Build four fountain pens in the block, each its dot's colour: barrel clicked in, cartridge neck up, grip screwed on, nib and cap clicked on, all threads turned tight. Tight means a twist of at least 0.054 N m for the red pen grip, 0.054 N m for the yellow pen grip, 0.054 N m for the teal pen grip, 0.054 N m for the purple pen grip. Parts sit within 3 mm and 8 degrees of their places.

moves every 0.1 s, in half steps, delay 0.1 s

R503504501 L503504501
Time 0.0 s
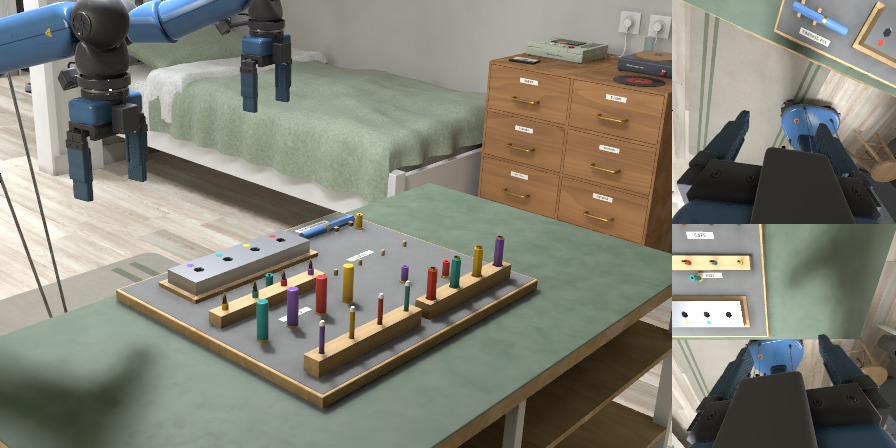C521 R424608561500600500447500415094e358563599 L470608686500600500447500415094e399574707

R504504500 B501500500
B504500498
B508499496
R506504499 B513499494
B517500492
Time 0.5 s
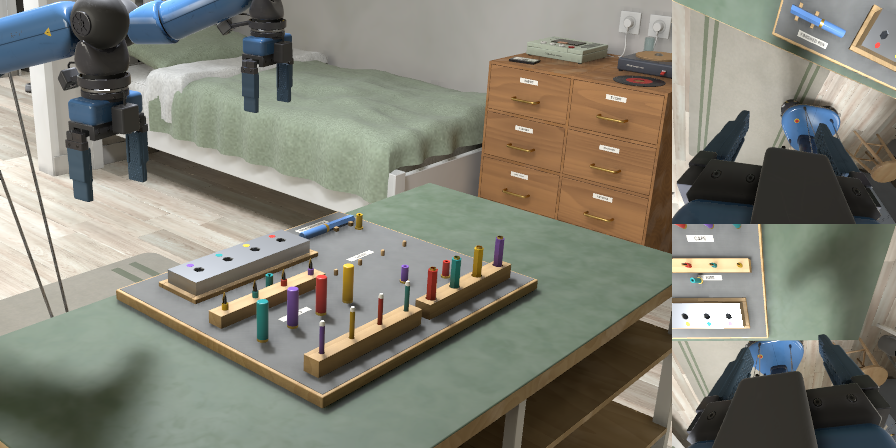C521 R425607559501600500447500415094e358563597 L471608684500600500447500415094e400574705

B521500490
B524500488
B527501487
B528500486
B530499486
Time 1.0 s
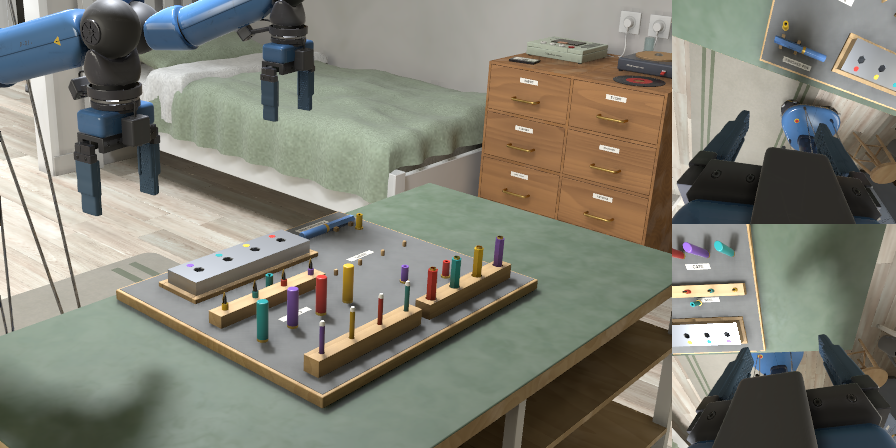C521 R432608546500600500444500417094e364563590 L482608669500600500444500417094e409575696

B532497487
B533496487
B533495487
B533495486
B534496486
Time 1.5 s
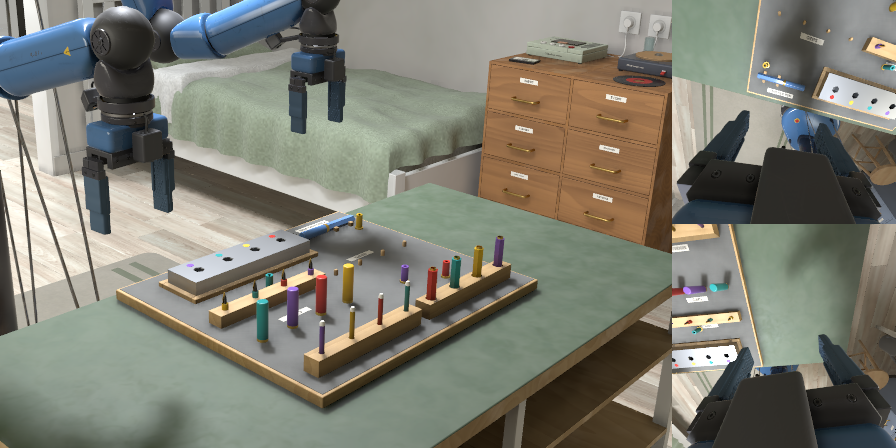C521 R439608528500600500439500421094e374564575 L497608648500600500439500421094e426575678

B533496487
B532497488
B530497488
B527498488
B524498489
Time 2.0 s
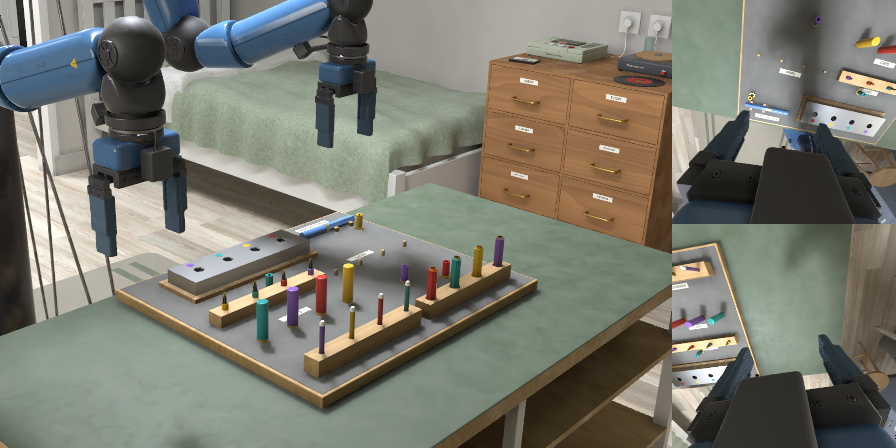C521 R445608513500600500435500424094e381564564 L508608630500600500435500424094e437575665

B521498490
L499500506 B518499492
B515499494
B511499496
B507500497
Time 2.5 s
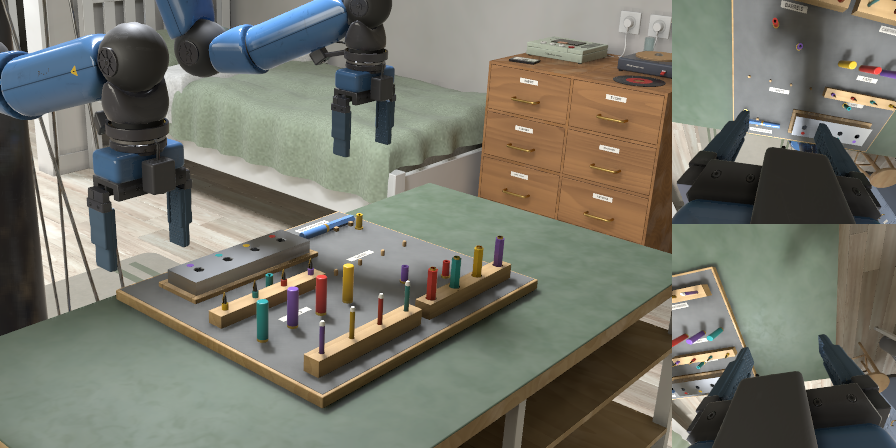C521 R447608503500600500433500426094e386564556 L515608618500600500433500426094e446575654

hold
hold
hold
R497502505 L498504504
R500518503e500510487 L500518503e502514490
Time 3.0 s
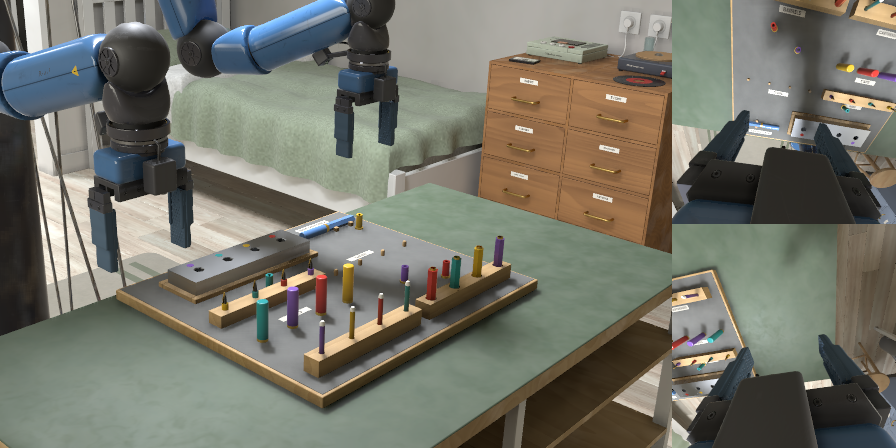C521 R448608503500600500433500426094e386564554 L515608617500600500432500426094e447575653

R501536502e501528486 L501536502e502532490
R501548502e500538487 L501550502e502542490
R501552502e500538487 L501556502e501542492
R498548504e500536487 L501552504e501540492
R498540504e500534487 L499542506e502538490
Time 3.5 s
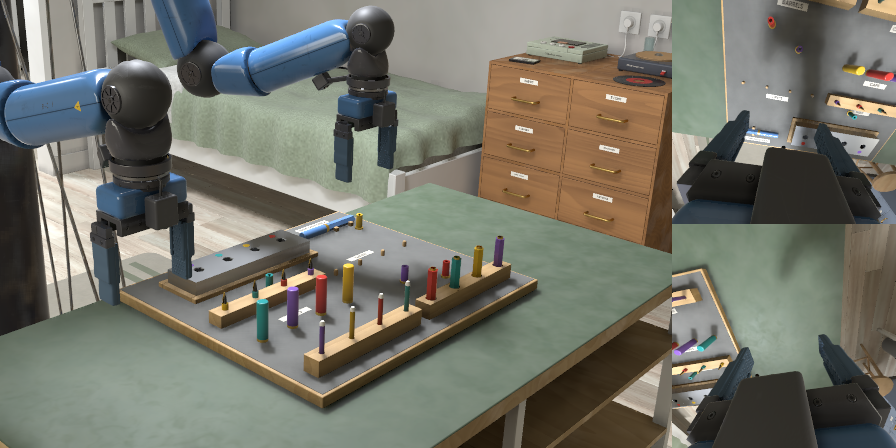C521 R448620502500600500433500426094e386573554 L515620617500600500432500426094e447584653

R498536504e501534486 L498536504e502538490
R501528504e503534487 L500528503e505538488
Re503518487 L501516502e507522489
R500502503
hold
